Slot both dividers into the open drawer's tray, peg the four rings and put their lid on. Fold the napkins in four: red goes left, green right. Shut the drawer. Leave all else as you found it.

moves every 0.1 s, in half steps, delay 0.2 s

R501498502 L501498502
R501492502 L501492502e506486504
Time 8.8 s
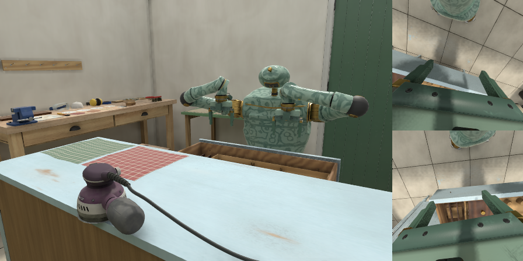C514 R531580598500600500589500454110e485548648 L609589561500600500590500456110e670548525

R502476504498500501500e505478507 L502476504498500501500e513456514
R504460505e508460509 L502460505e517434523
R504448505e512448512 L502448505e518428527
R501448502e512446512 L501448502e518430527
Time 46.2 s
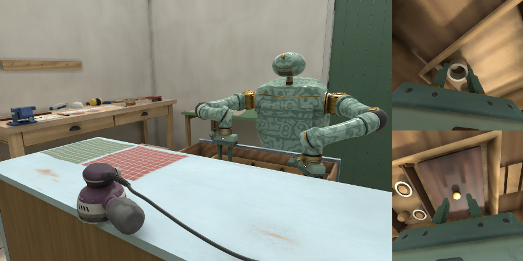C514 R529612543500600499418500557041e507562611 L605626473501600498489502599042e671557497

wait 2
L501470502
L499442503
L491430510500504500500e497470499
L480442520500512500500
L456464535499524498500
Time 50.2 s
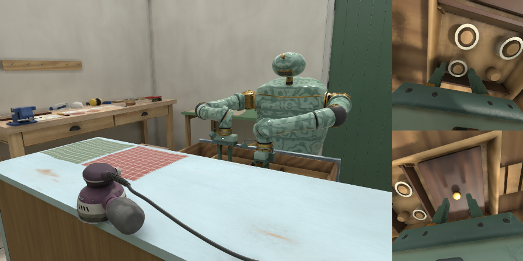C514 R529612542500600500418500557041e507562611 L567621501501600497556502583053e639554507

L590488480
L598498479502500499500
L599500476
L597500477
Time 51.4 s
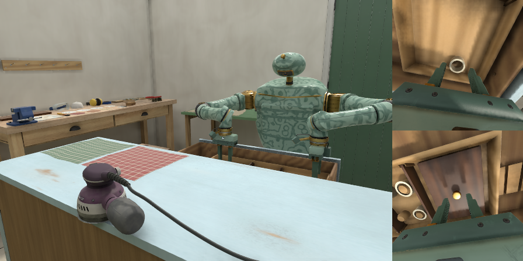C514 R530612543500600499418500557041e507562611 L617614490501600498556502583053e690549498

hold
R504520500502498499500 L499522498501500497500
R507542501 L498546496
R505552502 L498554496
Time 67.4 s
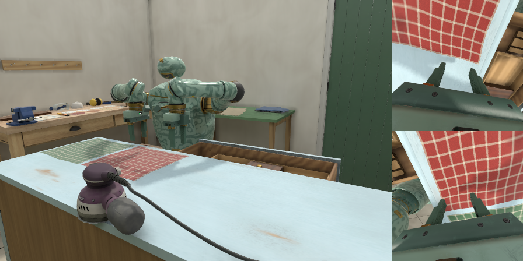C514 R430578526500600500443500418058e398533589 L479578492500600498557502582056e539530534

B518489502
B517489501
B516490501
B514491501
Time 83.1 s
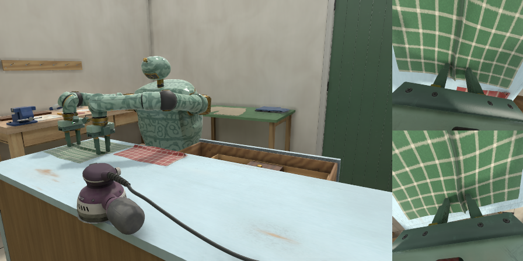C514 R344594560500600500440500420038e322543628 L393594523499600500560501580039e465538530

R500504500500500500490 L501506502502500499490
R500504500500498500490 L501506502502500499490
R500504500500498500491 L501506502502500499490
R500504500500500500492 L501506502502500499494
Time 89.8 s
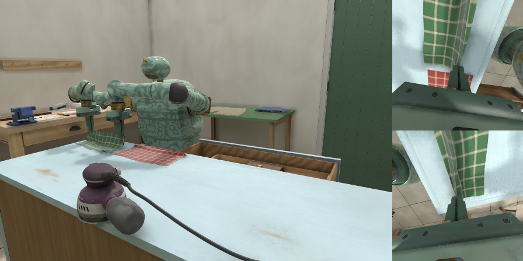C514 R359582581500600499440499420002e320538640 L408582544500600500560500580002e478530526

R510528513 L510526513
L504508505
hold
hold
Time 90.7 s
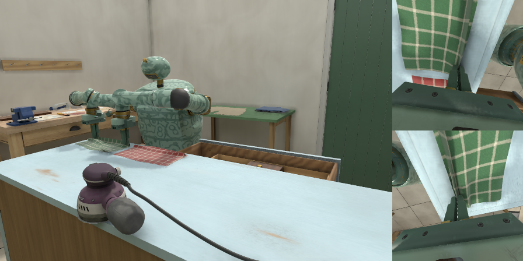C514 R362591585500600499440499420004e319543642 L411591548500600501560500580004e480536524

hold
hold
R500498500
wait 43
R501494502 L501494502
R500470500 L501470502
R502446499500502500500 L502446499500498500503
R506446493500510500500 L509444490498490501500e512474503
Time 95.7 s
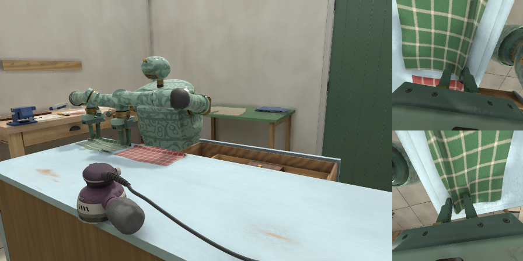C514 R362591585500600499440499420026e319543642 L411591548500600501560500580026e480535524

R511460484501520502506 L517458479500478500503
R514474472503536501500 L527476466500462500500
R515484465500550500506 L535486454499446498506
R521488458500562500500 L543490444499434498500
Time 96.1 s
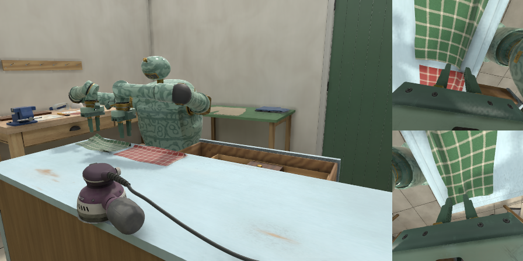C514 R363581583500600499435499424032e320538639 L413581546499600500553500585032e482530524

R524490450500572500507 L548490435499426498507
R526490445500574500500 L551490432500424500500
R526490445498576501506 L553490431500422500506
R525490448498576501500 L552490434499422498500
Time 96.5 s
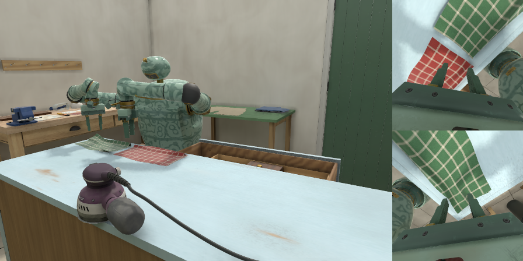C514 R367578574500600500408500460045e323537628 L422578534500600500509500600045e493530522

R525490448498576501505 L550488434499422498505
R522490451498568501500 L545490439499430498500
R521492458500560500500 L542492447499438498503
R515492465500548500500 L534492457500448500500
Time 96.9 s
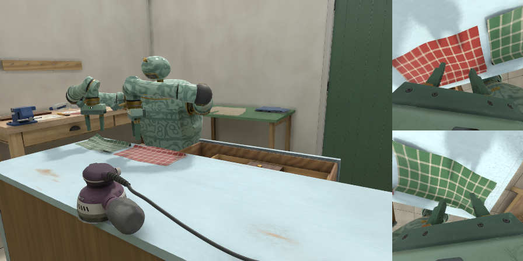C514 R371576564500600500400500508057e328537615 L432577521500600501459499591057e505531521

R512494473498538501503 L527494466500460500500
R510496483498526501500 L518496477497474499500
R507498490498516501500 L511496486497484499500
R503498497499508498500 L505498496500492500500
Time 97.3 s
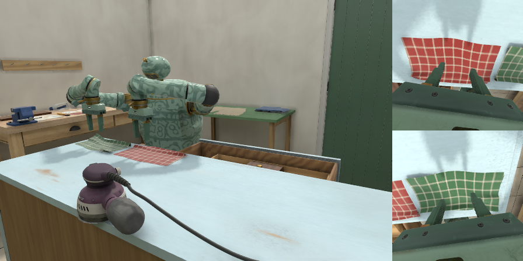C514 R375574554500600500414500551059e332537608 L441575509499600501422499563059e511532521

L502498499
R500498500500500500500
hold
hold
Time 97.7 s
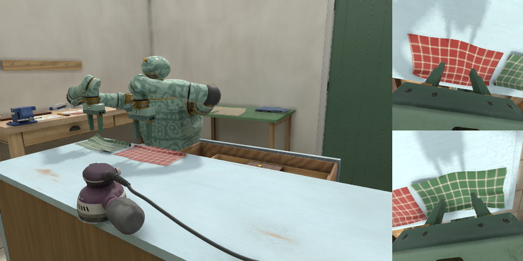C514 R376574552500600500418500557059e333538606 L442575507500600501418499557059e513532521

hold
L499500503
hold
hold
hold
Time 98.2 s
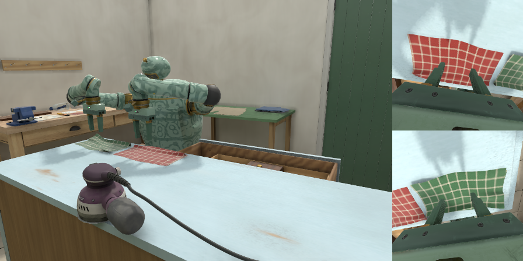C514 R376574552500600500418500557059e333538606 L442575507500600500418499557059e512532521

R502526510500502500500 L505524507500498500500
R505552517500506500500 L511550510500496500500
R506564519500506500500 L511562510500496500500
R505558517500506500500 L510558509498496501500
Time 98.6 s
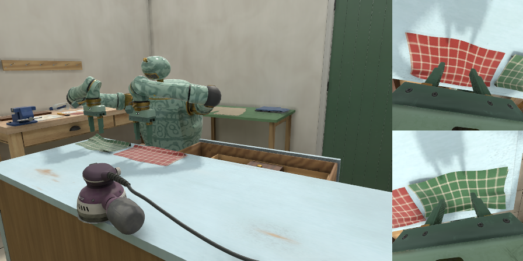C514 R377578554500600500419500558059e333539607 L443579508500600501417500556059e513533521

R503548512 L508546508
R502536505 L504534505
R502530504 L501528502
R501526502 L501526502
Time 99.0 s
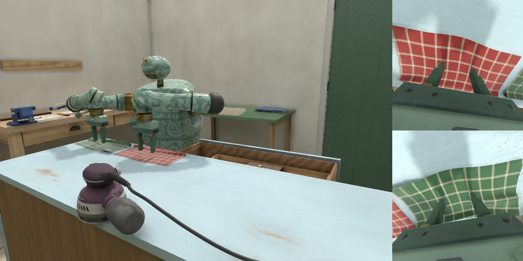C514 R377590556500600500421500561059e330548608 L445590510500600500416500554059e516541520

R501514502 L501516502
hold
R500504500
hold
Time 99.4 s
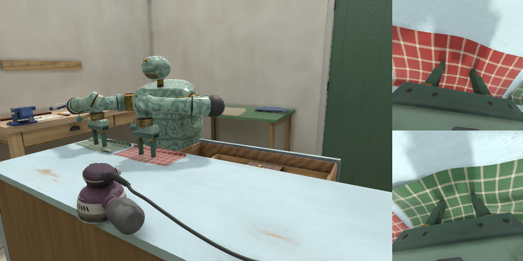C514 R378594556500600500421500561059e330551609 L445594510500600499416500554059e516544519

hold
L500506500
L500510500
hold
L501510502502500499500
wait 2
L500506500
R500504500500500500490 L500504500502500499490
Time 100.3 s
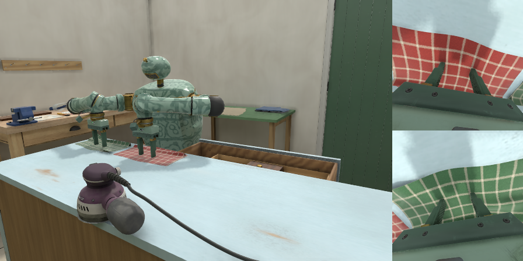C514 R377594556500600500421500561059e330551608 L445594510500600499416500554059e516544519

R500504500500500500490 L501504502500500500490
R500504500500500500490 L501504502500500500490
R501504502500500500490 L500504500500500500490
R501504502500500500490 L500504500502500499490
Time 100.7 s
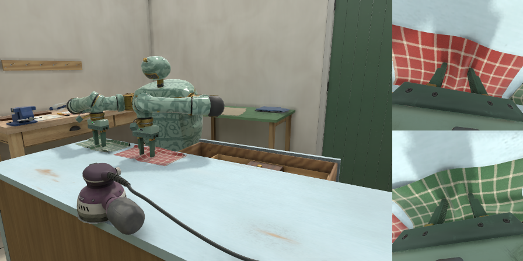C514 R377594556500600500421500561042e330551609 L445594510500600499416501554040e516544519

R500504500502500499490 L500504500502500499490
R500504500502500499490 L500504500500500500490
R500504500500500500490 L500504500500500500490
R500504500500500500490 L500504500500500500490
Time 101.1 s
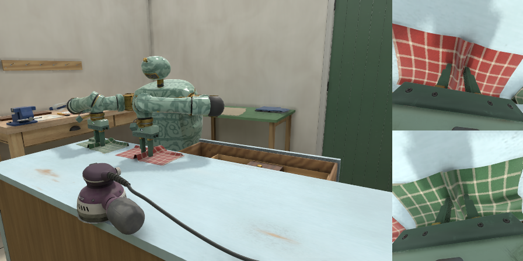C514 R378594556500600500421500561022e330551609 L445594510500600500416500554029e516544519

R500504500500500500490 L500504500500500500490
R501504502500500500493 L503504501500500500492
R501504502500500500494 L503504501500500500494
L502504499502500499495
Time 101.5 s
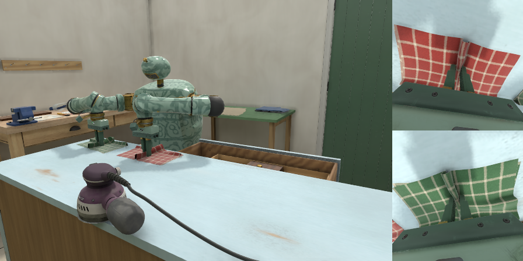C514 R378594556500600499421500561004e330551608 L444594510500600499416500554010e516544519

L500504500
hold
hold
hold
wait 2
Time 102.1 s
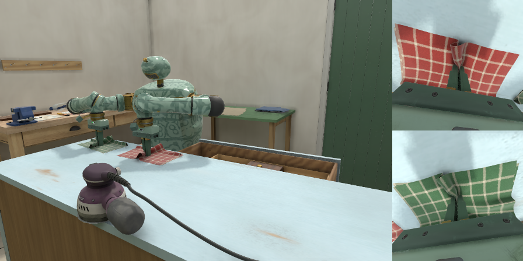C514 R378594556500600499421500561003e330551609 L445594510500600500416500554003e516544519

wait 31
R500502500 L500502500
R500484500 L500484500
R501462502 L500464500
R501448502500500500495 L501448502
R501446502 L502446504
R501452502 L501452502
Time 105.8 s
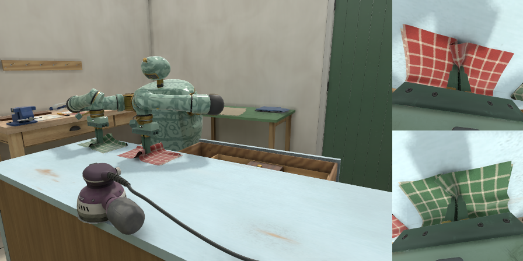C514 R377589556500600499421500561003e330548608 L445589510500600500416500554003e516542519

R500456500 L500458500
R501474502 L500474500
hold
hold
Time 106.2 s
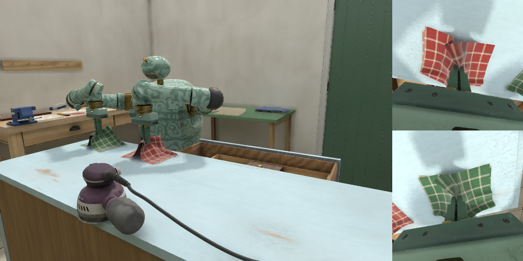C514 R377579556500600499421500561002e331542608 L445580510500600500416500554003e515536520

L501500502
hold
hold
R500498500
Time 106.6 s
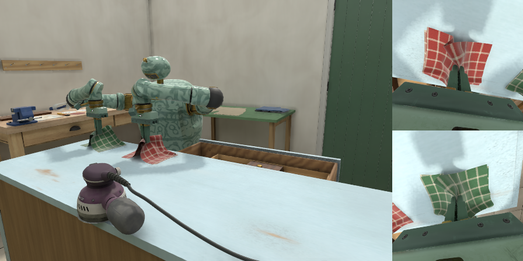C514 R378579556500600500421500561002e331541608 L444579510500600500416500554003e515535521

R500492500 L502492499
R501468502 L503468501
R501444502 L501444502
R501430502e513460494 L499430503
R500426500 L501426502
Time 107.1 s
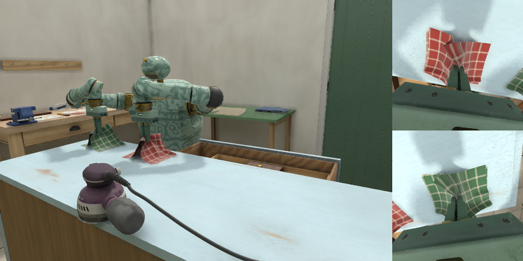C514 R377576556500600500421500561002e331539608 L445577510500600500416500554003e515533521

R497426499 L502426499
R491428500500498500500 L504428494
R477438497500496500500 L511436480499498498500
R458448490500494500500 L520444465499494498500
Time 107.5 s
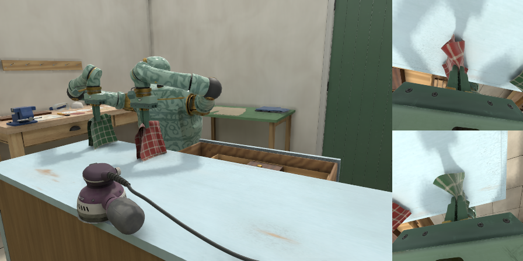C514 R377561556500600499421500561002e334530608 L445561510500600500416500554003e514524524

R443466486501490502500 L527460451500490500500
R434480485501488502500 L531474445498488501500
R429488483500488500500 L530482443498490501500
R429490483500488500500 L526486454499492498500
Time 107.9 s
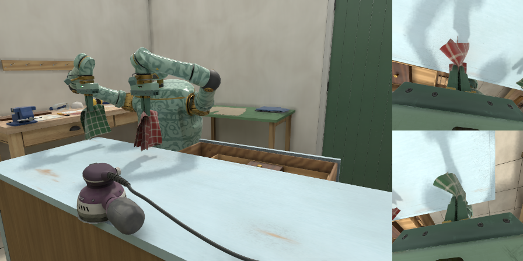C514 R369550554500600500418500557002e335521612 L449549503500600500414500550003e513517527

R429490483498488501500 L515492474
R432490484499490503500 L506498493498498501500
R439492485499490503500
R449492488501492502500
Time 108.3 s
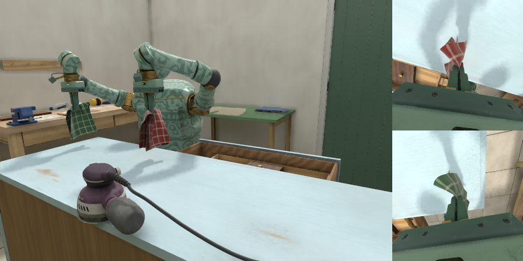C514 R356548551501600501414500550002e335518615 L454547494500600500411500545003e513515528

R472496495
R491498500498498501500
L501498502
hold
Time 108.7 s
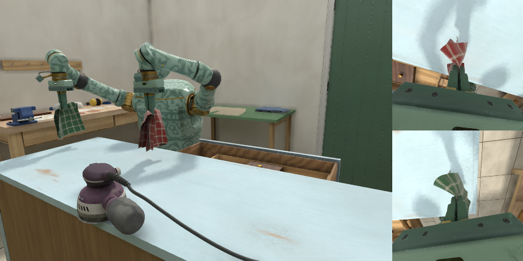C514 R343546548500600501411500545002e337516614 L454547493500600500411500545003e514515528

hold
hold
B499500500
B494504499
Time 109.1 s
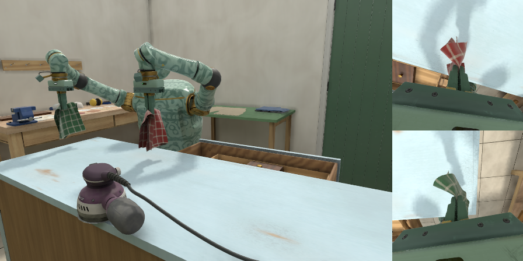C514 R343546548500600500410500544002e336516615 L454547493500600500411500545003e514515528

B484510497
B473516495
B463522493
B456527492
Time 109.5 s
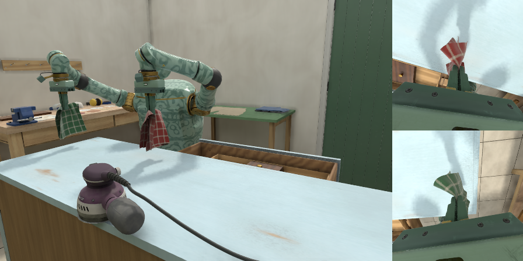C514 R344547549500600500410500545002e339516617 L455547494500600500411500545003e516515529

B451530492
B449531491
B449530491
B451529492
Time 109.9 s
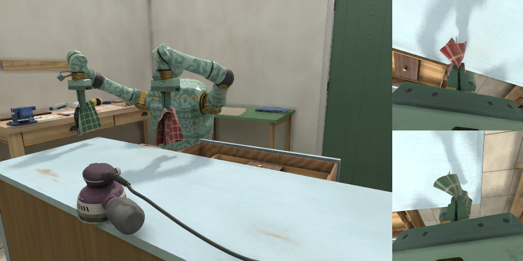C514 R359546562500600500411500546002e356516631 L468547505500600500412500547003e531515540

B456526492
B463522493
B473516496
B484510498
